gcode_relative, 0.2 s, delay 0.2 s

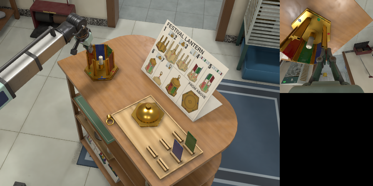R 768 -349 946, 33 -8 -94, 24 97 0, 2. Camera -423 -776 2028, 66 9 -75, 16 -99 2

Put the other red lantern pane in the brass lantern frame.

G91 G1 X0.4 Y0.2 Z-1.0 A0.0 B0.0 C0.0 S11.8
